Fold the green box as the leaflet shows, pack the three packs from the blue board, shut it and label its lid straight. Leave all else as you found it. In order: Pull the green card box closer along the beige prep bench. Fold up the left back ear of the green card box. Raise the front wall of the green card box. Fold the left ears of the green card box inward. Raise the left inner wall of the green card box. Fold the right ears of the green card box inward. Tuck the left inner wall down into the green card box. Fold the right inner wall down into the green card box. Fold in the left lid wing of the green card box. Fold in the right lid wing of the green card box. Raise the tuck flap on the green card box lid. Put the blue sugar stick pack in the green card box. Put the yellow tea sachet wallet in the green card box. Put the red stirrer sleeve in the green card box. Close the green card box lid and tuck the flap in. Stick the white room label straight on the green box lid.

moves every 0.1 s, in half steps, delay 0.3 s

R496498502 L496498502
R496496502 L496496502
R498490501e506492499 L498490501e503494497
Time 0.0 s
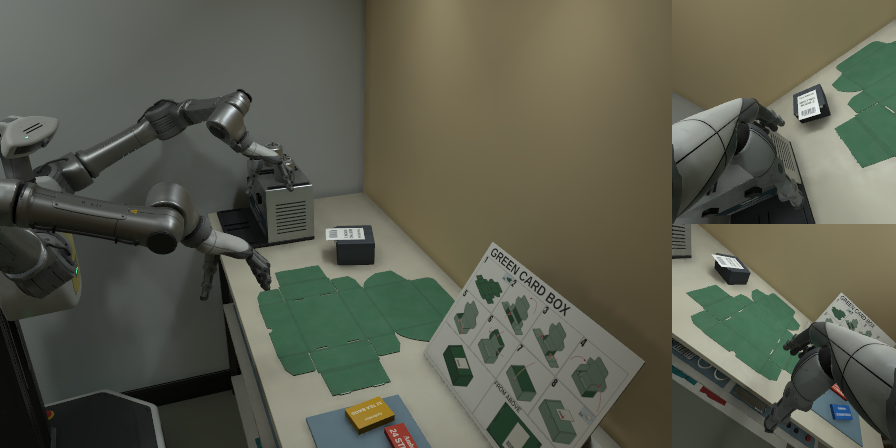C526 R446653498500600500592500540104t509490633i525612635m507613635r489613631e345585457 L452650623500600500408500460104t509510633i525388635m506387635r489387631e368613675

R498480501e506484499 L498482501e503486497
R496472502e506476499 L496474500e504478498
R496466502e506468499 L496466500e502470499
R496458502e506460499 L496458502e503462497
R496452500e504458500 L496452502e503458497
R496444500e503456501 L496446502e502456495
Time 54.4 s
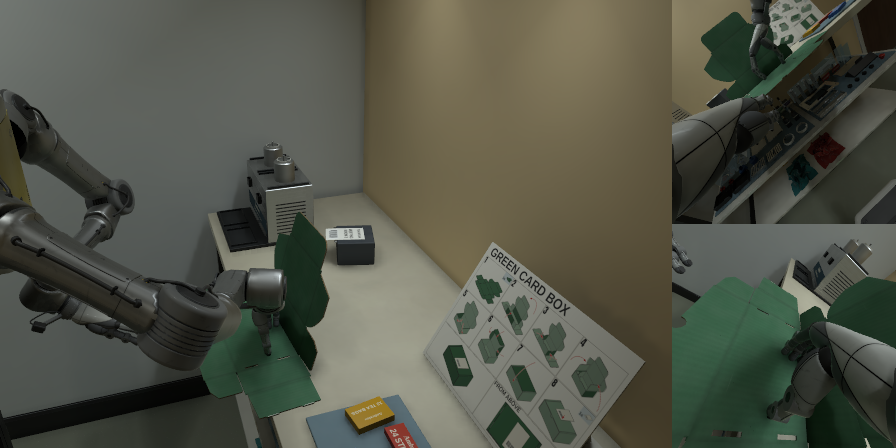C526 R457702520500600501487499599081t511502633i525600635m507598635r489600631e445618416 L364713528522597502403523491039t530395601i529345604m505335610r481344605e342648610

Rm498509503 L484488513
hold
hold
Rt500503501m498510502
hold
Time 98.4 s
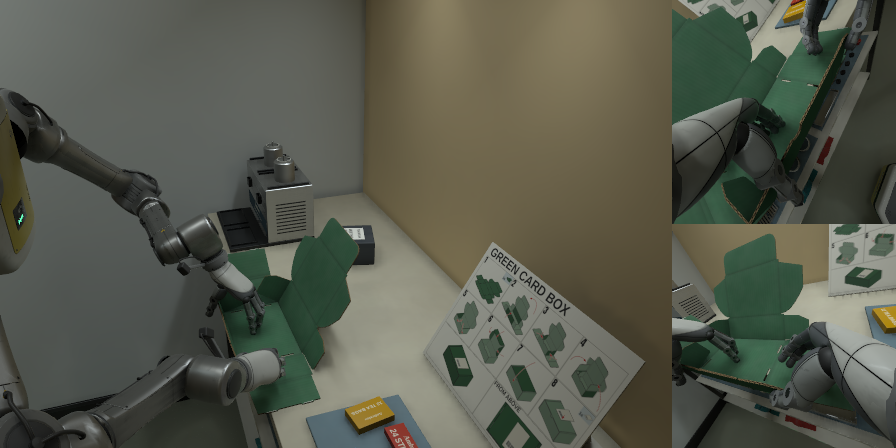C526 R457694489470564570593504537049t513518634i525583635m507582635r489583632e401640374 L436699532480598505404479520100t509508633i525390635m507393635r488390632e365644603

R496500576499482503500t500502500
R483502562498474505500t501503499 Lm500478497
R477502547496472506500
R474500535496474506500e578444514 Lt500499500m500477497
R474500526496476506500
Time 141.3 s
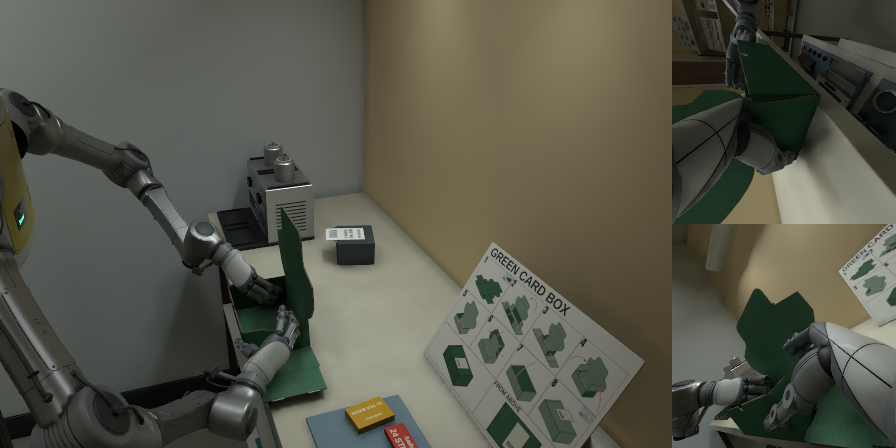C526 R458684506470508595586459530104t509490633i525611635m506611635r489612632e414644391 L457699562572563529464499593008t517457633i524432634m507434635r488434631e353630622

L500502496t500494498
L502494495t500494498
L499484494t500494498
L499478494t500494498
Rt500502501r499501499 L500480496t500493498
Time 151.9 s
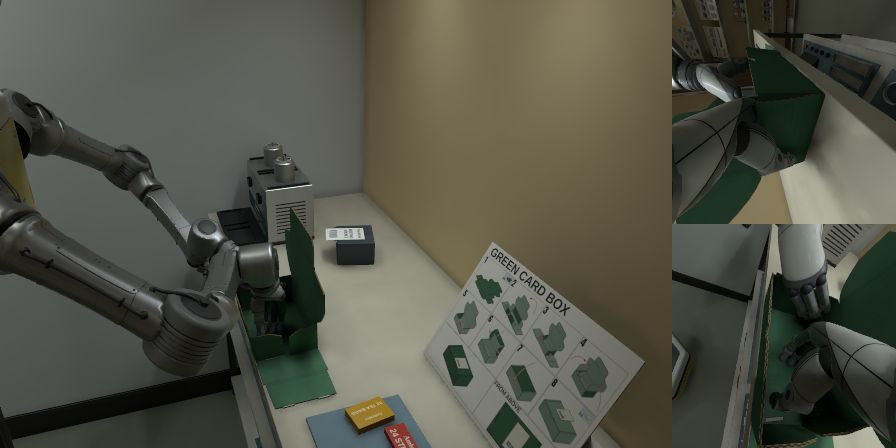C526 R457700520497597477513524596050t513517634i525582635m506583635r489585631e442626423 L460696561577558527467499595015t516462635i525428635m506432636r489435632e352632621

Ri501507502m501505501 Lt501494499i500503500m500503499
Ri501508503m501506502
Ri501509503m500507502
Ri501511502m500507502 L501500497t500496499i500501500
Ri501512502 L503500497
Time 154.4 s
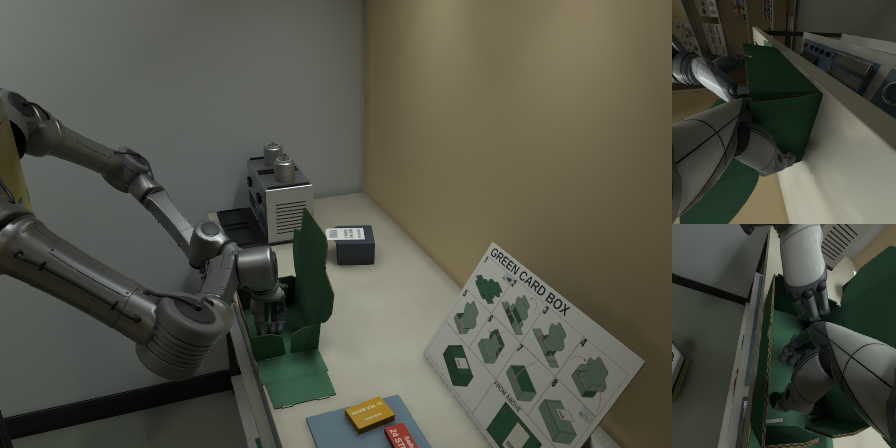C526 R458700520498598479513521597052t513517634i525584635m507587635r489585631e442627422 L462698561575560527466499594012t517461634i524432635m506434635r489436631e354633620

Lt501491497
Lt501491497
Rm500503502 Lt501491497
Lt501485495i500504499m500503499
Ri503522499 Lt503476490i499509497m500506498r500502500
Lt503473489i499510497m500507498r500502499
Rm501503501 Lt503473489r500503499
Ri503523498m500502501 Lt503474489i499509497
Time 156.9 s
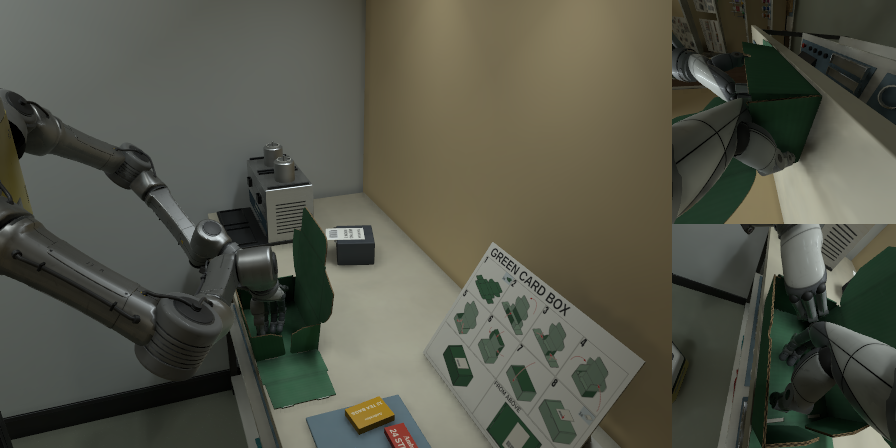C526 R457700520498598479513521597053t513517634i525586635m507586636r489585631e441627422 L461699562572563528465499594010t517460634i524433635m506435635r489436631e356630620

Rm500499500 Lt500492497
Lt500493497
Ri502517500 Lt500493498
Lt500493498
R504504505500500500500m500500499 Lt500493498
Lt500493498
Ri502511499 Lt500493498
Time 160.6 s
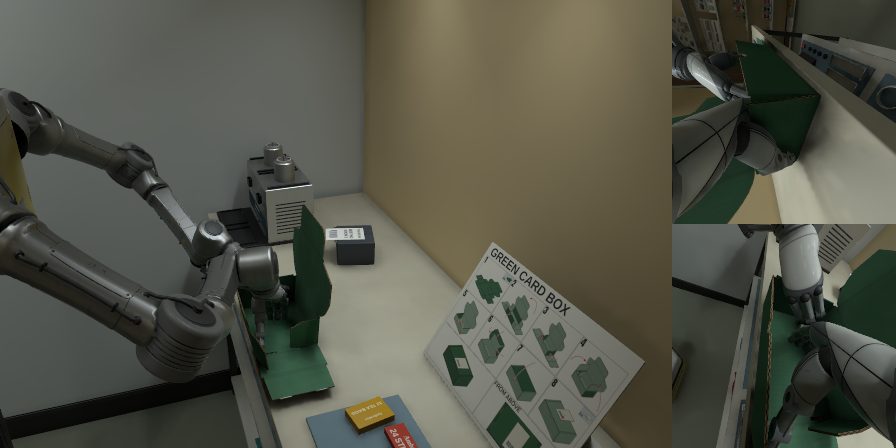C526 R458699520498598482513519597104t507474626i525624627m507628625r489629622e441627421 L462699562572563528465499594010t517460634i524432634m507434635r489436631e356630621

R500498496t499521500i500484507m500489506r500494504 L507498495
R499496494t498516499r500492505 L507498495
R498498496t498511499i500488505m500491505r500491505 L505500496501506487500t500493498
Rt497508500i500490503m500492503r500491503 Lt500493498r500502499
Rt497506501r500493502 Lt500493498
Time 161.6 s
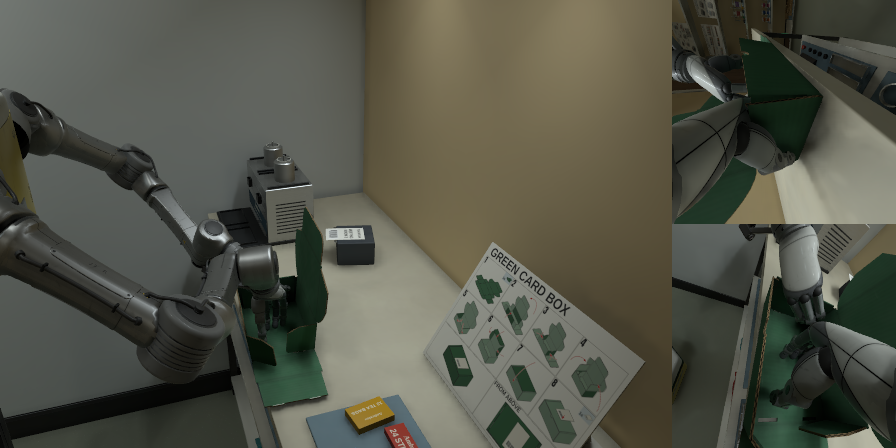C526 R458698520498598482513519597046t515527634i524584637m507595635r489605631e441627420 L462698562573563527467498594010t517459634i525432634m507433635r489435631e357629621

Rt499508497i500494498r500489500 Lt500493498
Rt496478505i501511502m500502502r500486500 Lt500493498r500502499
R497502499t495472506i501516503m500507502r500493500 L499502498500500496500t500493498
R496504500m500507501r500499500 L499506498500502489500t500493498
R496498500i500506500 L498508501501502487500t500493498
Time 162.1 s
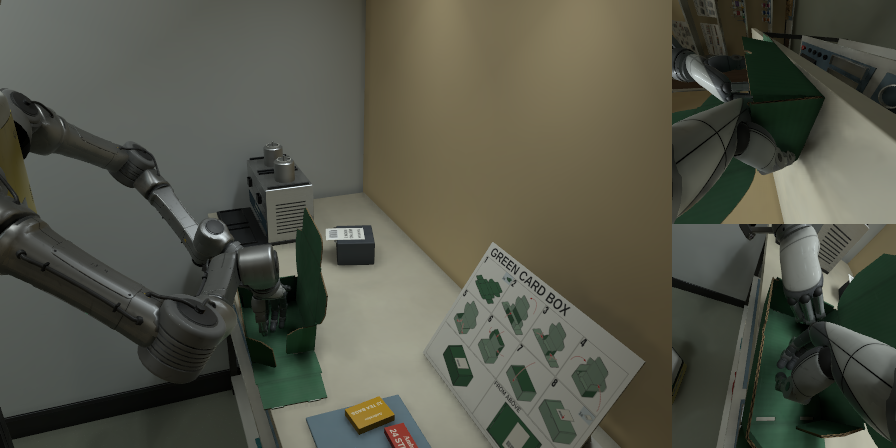C526 R458698520498598482513519597019t517540630i524571633m507578634r489587631e441627420 L463698562573562526467498595010t517459634i524432634m507434635r489434632e356630621

R499478498i500502500m500502500 L497506503502502488500t500493498
R504454498 L499500503t500493498
R504428498 L503496501503504492500t500493497i500501500r500501500
R503410497503502501500 L504492498t500493498
R501408491507506506500 Lt500493498
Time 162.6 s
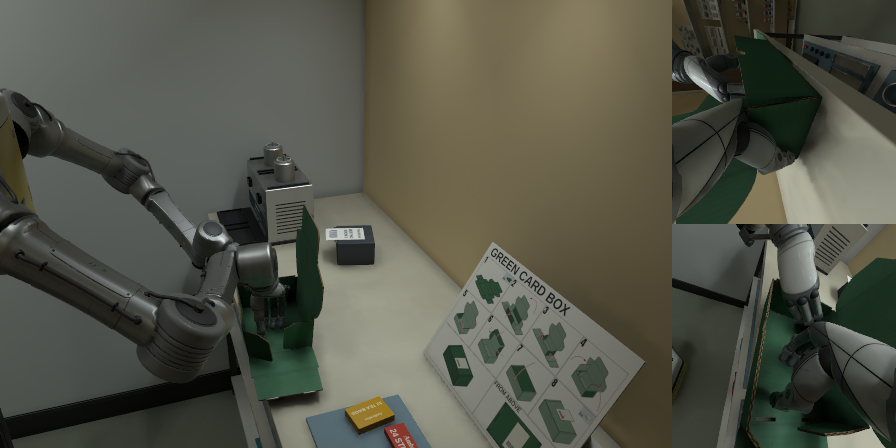C526 R458694520498598482513519597052t513517634i525585635m507585635r489586631e442625419 L462698562576560525468500595009t517459634i524432634m507434635r489435631e353634620

R504422489511512510500 Lt500493498
R510454487516516517500
R516480487520520522500
R516492487522522521500
R516492487522522521500
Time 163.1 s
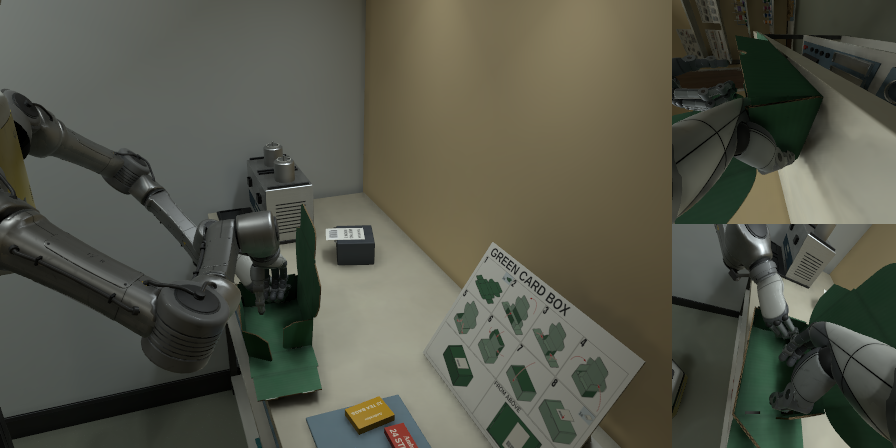C526 R459674518490599490520512597052t513517634i525585635m507585635r489586631e445616412 L463697562577558525469500595009t517459634i525432634m507434635r489435631e352634619

R514492487522522521500
R516492487522522521500
R514494487522522521500
R514494487522522521500
R514494487522522521500
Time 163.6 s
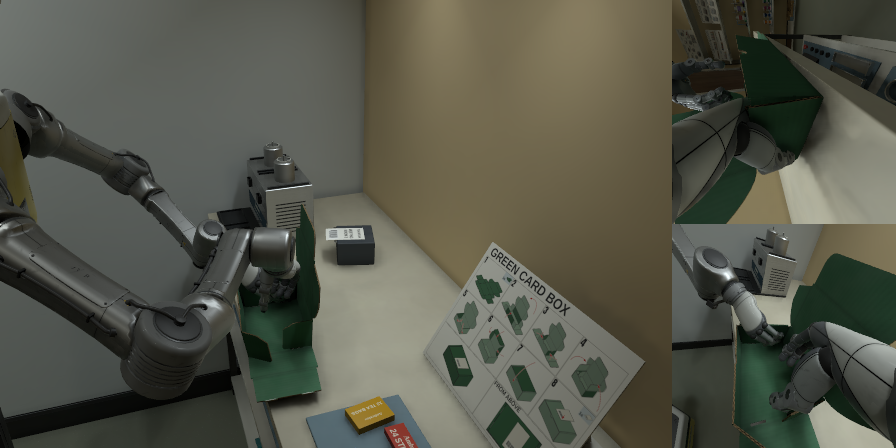C526 R463672516471595514538498593052t513517634i525585635m507585635r489586631e440620402 L463697562577558525469500595009t517459634i525432634m507434635r489435631e352635619

R514494487524522520500
R512494488524522520500
R512494488522522521500
R512494488522522521500 Lt500493498
R510496489522522521500 Lt500493498
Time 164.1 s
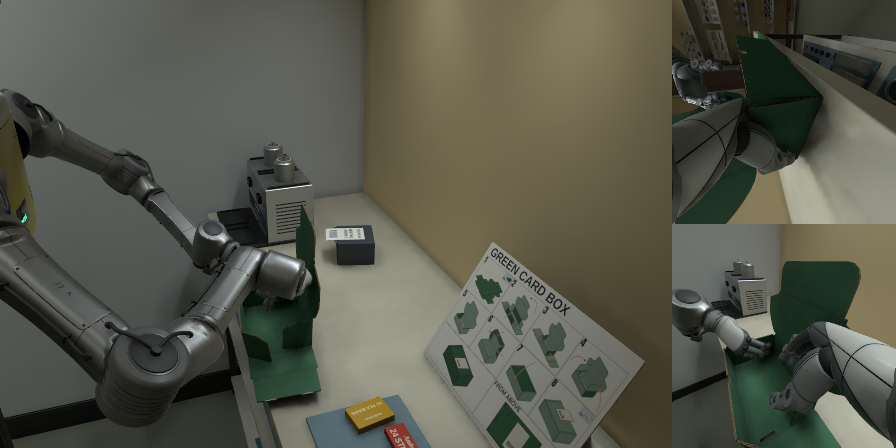C526 R467670514459582540557489582052t513517634i525585635m507585635r489586631e433625395 L463697562577558525469500595009t517459634i525432634m507434635r489435631e352635619

R507500491521520519500e479518487 Lt500493498
R504504494519518518500r499500500e479520492 Lt501492497
R502506495516518517500 Lt501492497
R498508496515516515500 Lt501492497
R499508498517516514500 Lt501492497
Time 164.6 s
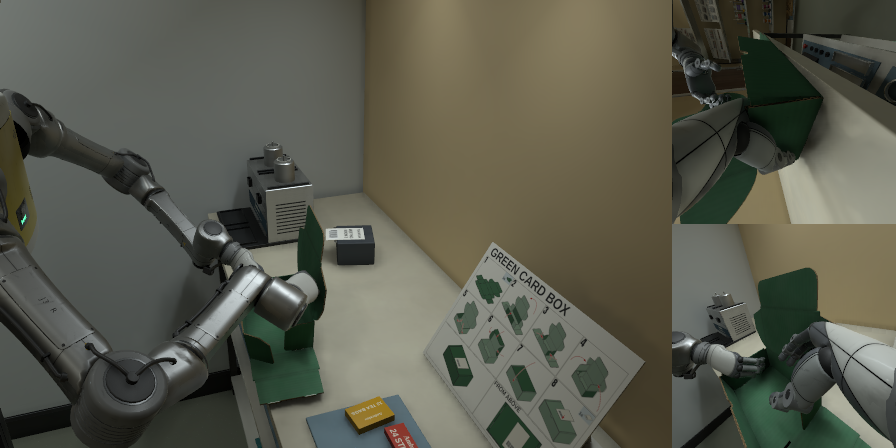C526 R470669513455564562573487567052t513517634i525585635m507585635r489585631e427630390 L463698562577559526469499595010t517459634i525433634m507434635r489435631e352634619

R500508500517516514500 Lt501492497
R499508498515516515500 Lt501492497
R499508498515516515500
R499508498515514515500r500501500 Lt501492498
R499510498517514514500
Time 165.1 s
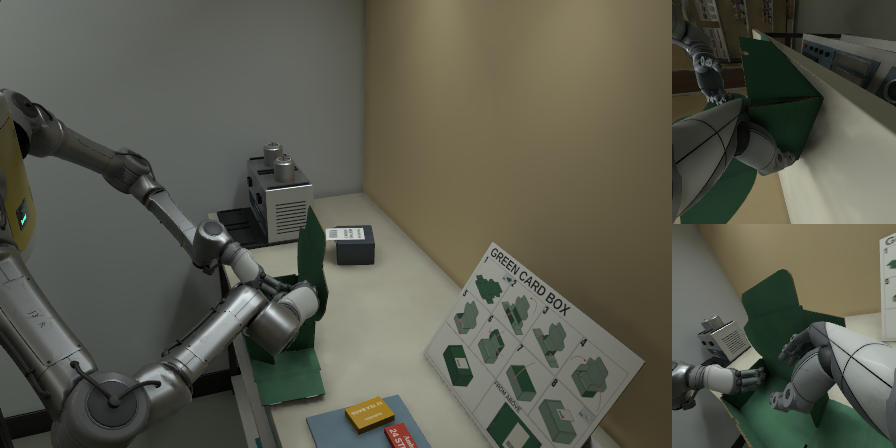C526 R470670512457547577584489553052t513517634i525585635m507585635r488585631e420637389 L463698562577559526468499595010t517460634i525433634m507434635r489435631e353634619

R499508498517516514500
R497508499515516515500 Lt501491497
R497508499515516515500 Lt501491497
R499512498515514515500 Lt501491497
R497522499512512512500 Lt501492497
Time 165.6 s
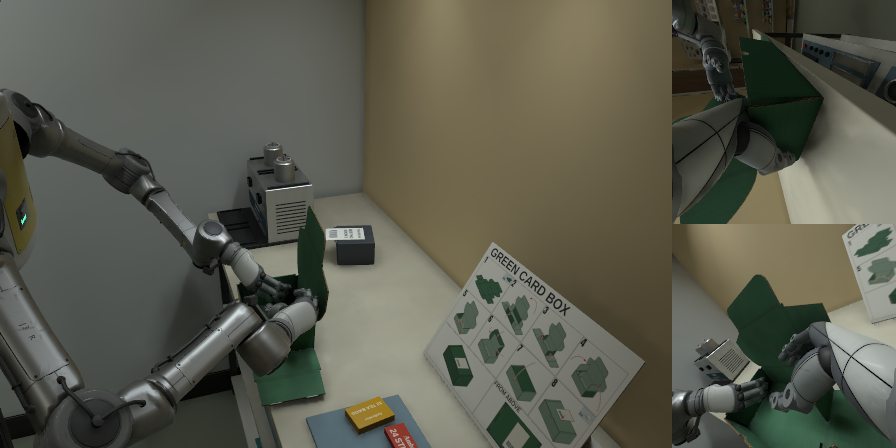C526 R471672512463530588592495540052t513517634i525585635m507585635r488586631e412644389 L463698562577559526468499595010t517460634i525433634m507434635r489435631e353634619

R497532499509510507500
R496536502506504504500 Lm500502499
R498532501
R498518501m499501501
R497508499498500501500r500499500 L498496496
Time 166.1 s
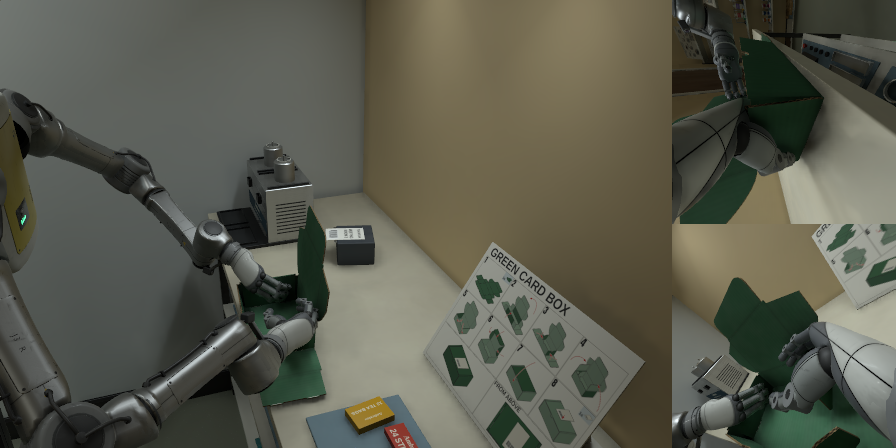C526 R471678512470517594595500531052t513517634i525585635m507584635r489586631e404653393 L463698562577559526468499595011t517461634i525433634m507434635r489435631e353634619

Rr498499500
Rm500501500r498499500
hold
Rm500501499r497499500 L499496498499504494500
R496508500 L501494497499508494500
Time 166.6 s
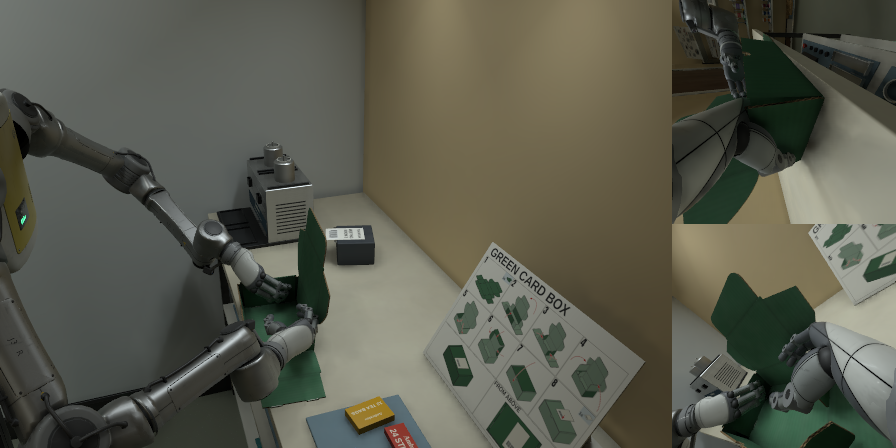C526 R471680512470518594595499531053t513517634i525585635m506585636r491586631e403654395 L463698562577559526468499595011t517461634i525433634m507434635r489435631e353634619

R496512500 L502492499500512496500
R493514499m501501500r496499500 L504492500498512496500
R490514498 L504494500498510496500r500501500
R489514496 L502496499498508494500
R489514496 Lm499501500
R490512498r495498501 L498496496r500501500
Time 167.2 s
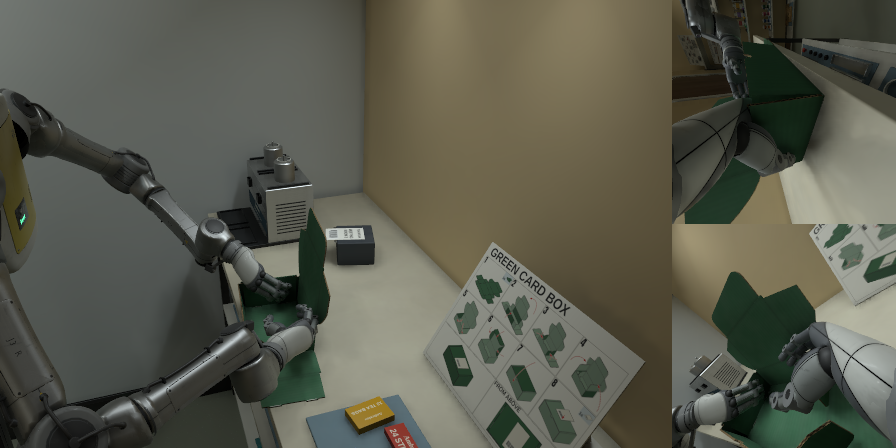C526 R471681512470518594595498531053t513517634i525585635m507585635r491586631e401655395 L464697563578558521474500596012t517461634i525432634m507434635r489435631e352634619

R492512497m499501500r495497501 Lm500501500
hold
Rr494496500
Lr500501500
Rr494496500
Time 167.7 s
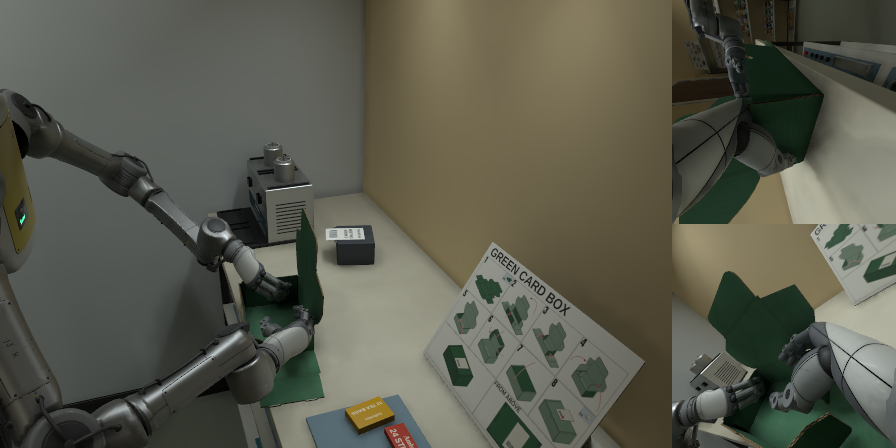C526 R469681512471518594595497531053t513517634i525585635m507585635r491587631e400656395 L464697563579558520475501597012t516462634i525432634m506434635r489436631e351636619

Rr493496500
R495512498 L501496497501504497500t503482494i499504499m500503499r500502499
Rr493496500 L504496500501506497500t504473489i499509497m499506497
R492512497r493496500 L506494499t505470487i499511496m499506497r500503499
Rr493496500 L503496497498506496500t505471488i499508498r500503499
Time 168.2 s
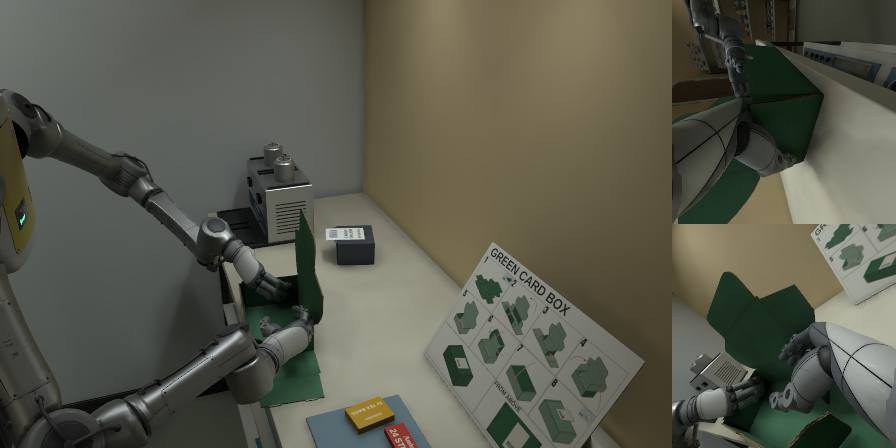C526 R469681512471518594595497531052t513517634i525585635m506585635r490586631e400656395 L464697563579558520476500597013t516462634i525432634m507434635r489436632e351636619

Lt504473488i499504499m500503499r500504499
Rr493496501 L499498494t504473488r500503499
Rm500501501 Lt504473488
R495514498 Lt504473488r500502499
Rm501501500 Lt504473488
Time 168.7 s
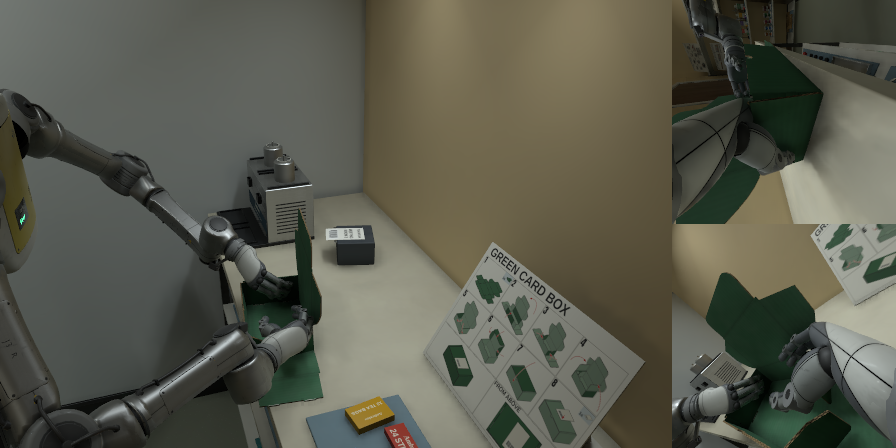C526 R469681512471518594595497530052t513517634i525585635m506585635r489586631e400655394 L465697563579558519477500597005t517459634i523438633m506437634r489438631e352635619

Lt504473488
Rr493496499 Lt504473488r500503499
L502500495t503478491i500501500m500501500
Rm500502500 L505502496498506496500t502482493i501499501m500500501
L505506496t502484494i501497501m500499501r500502499
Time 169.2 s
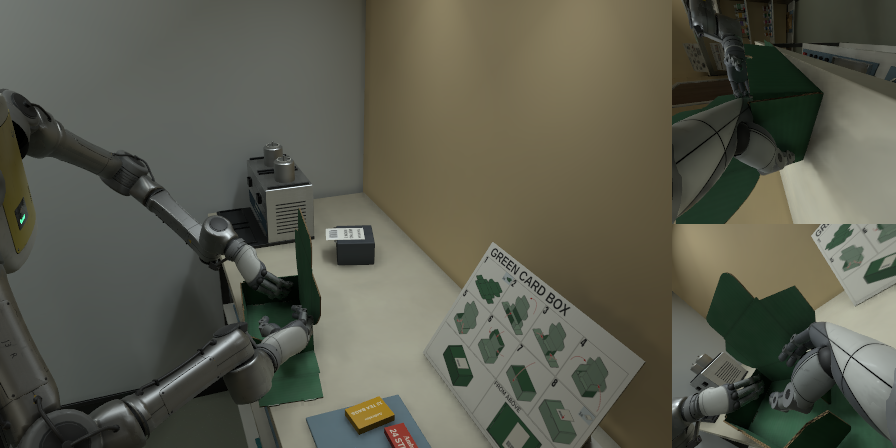C526 R468681512471519594595496530052t513517634i525585635m507584635r489586632e400656394 L465697563579558519477500597005t517459634i523438633m506437634r489437631e352635619

Rm500502500 L505512496498506496500t502486495
L503518497t502487496i500500499m500499500r500501499
L503522497t502488496i500500499
L503526497t501488496m500502499
Rr495496501 L504528498t501488496i500499501r500500501
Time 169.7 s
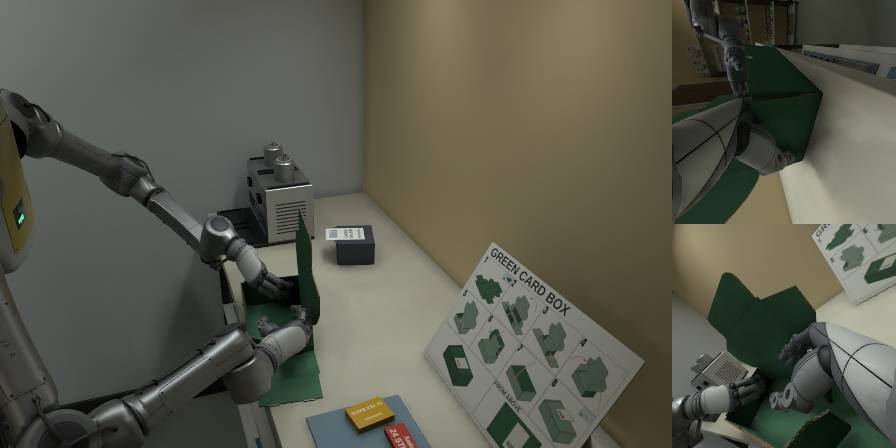C526 R468681511471519594595496531053t513517634i525585635m506586635r488585631e400656395 L465697563579558517478500598008t517460634i524435634m506436635r489438631e352636618

L504528498t501488496m500501499
Lt501489497
L505526496t501489497
Lt501490497r500501499
Lt501490497
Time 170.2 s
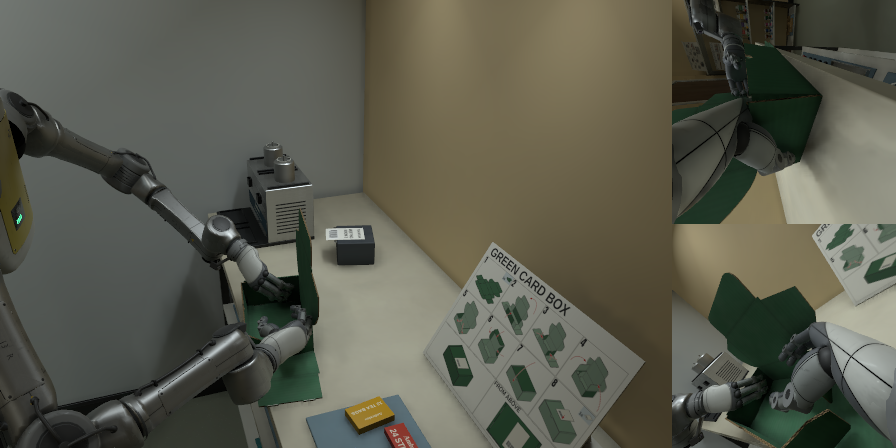C526 R468681511470518594595496531053t513517634i525585635m507586635r488586632e400656395 L465698563577561518478500597008t517460634i524435634m506436634r489436632e354634619

Rr496495500 Lt501490497
Rm500500499 Lt501490497
Lt502484494i500503499m500503499r500502499
Rr496494499 L503528492t503476490i499508497m500506498r500503499
Rm500501500 Lt503475490
Rm500501501 L502530490t503475490m500506498
Lt503475490
Rm500501501r496496500 L502532488t503475490
L502532488t503476490
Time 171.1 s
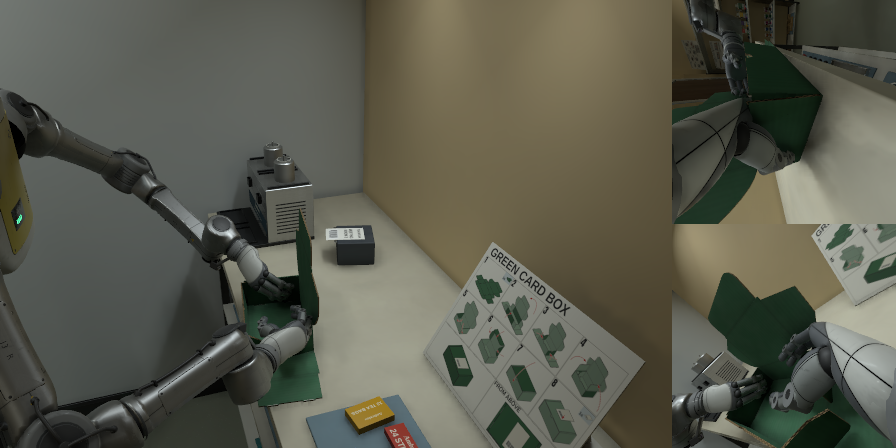C526 R468681511470518594595496531053t513517634i525585635m507585635r488585631e400656395 L465698563577561518477500597006t517459634i524436634m506436635r489436631e354634619

Lt503475490
Rr496497500 Lt503475490
Lt503475490
Lt503475489
Lt503475489
Rm499500499 Lt503475489
Rr496498501 L502526490503506488500t501487496i500504499m500503499r500502499
L506516493503508488500t500501500i500501500m500501500r500501500
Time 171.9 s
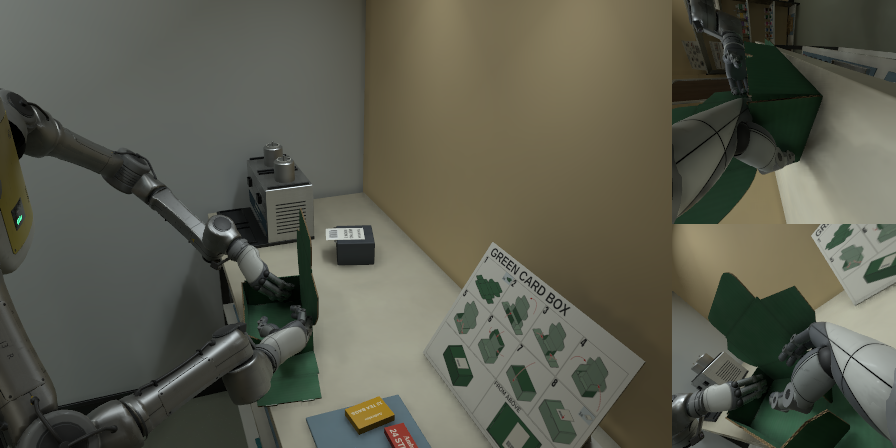C526 R468681511471518594595496531053t513517634i525585635m507585636r488585631e400656395 L466698563577561518477500597006t517459634i524436634m506436635r489436631e355634619

Rm500502500 L507506495502510488500i500499500m500499500r500499500
Rr496497500 L506494499501510487500
L508486503501510487500t500499500i500498500m500498500r500498500
R500512500 L503484503500512489500t500500499m500498500r500498500
Rr495500500 L498488501i500499499r500498500
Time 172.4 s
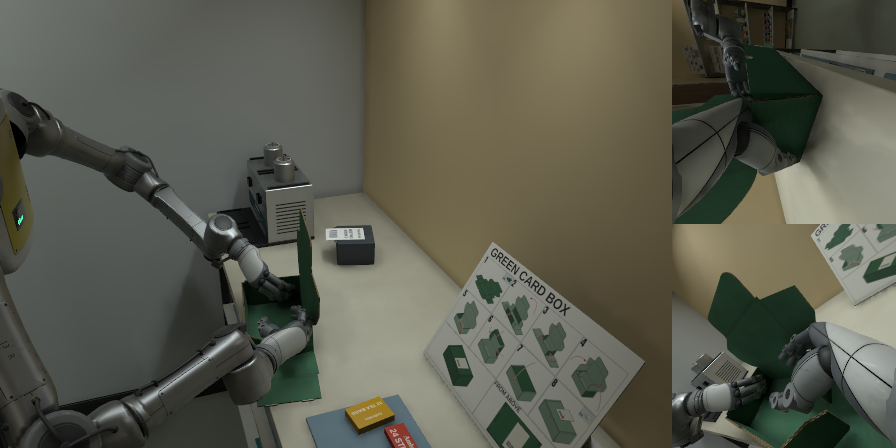C526 R468681511471518594595497530052t513517634i525585635m507584635r489584632e400656394 L466697563578561515481499598010t516462635i524435634m506435635r489435631e355633619

Rm499503500
L500498500499502498500i499502500
Rm500503501r494501500 Li499503500
R498514501 Lt500497499i500497501r500501500
Lt501491498i501500500m500502500
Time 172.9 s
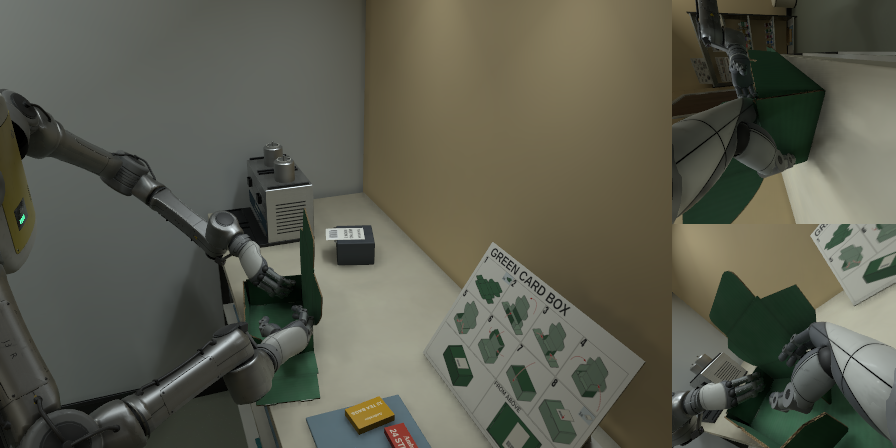C526 R469681511471519594595497530052t513517634i525585635m506585635r489584631e400655394 L467695563581557511487500599014t516462634i524431634m506433635r489433631e352635618

Rr494501500 Lt501487496i500504499m500503499
Lt501488496m500504498
Rr493502501 L502502499t500491498r500501500
Rm500500499 Lt500495499i500501500m500502500
Lt499498499i500499500
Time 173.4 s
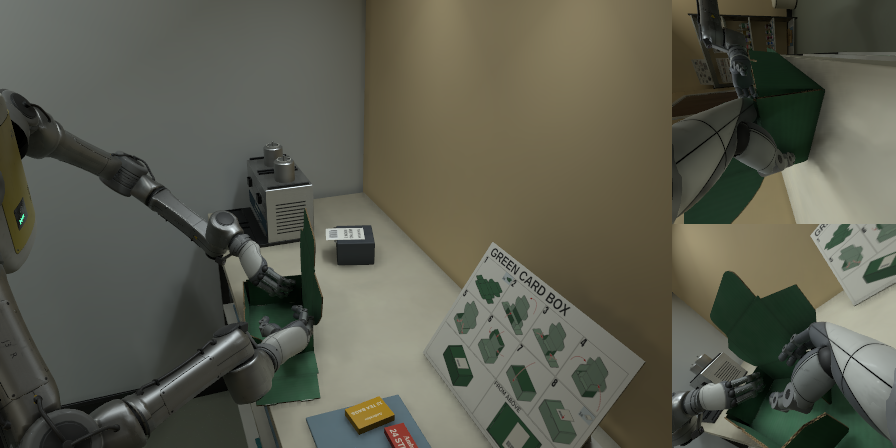C526 R469681512471519594595497530053t513517634i525585635m506586636r489584631e400655394 L467695564581557510487500599010t517459633i524431634m507434635r489434631e352636618

L502500499t499499499i500498500m500501500
Lt499500500i500498500
Rr493501500 Lt499500500
Lt499499500i500499501
Lt499497499
